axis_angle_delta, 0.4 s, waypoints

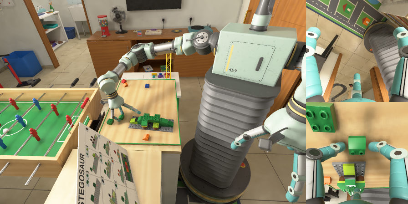R 373 -542 31, -8 21 -97, -98 14 11, 105, tips 0 -34 147, 30 17 146, -98 57 126. L 529 137 340, 0 0 -100, 0 -100 0, 142, tips 0 82 147, 71 -41 147, -71 -41 147. Base. Camera 862 31 708, -64 -45 -62, -54 84 -5

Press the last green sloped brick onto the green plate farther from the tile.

right position: 0.0 0.0 0.0; gripper: 9.2; thumb: 0.0 0.9 0.0; index: -0.8 -0.5 0.0; middle: 0.0 0.0 0.0
left position: 0.0 0.0 0.0
base: 0.0 0.0 0.0
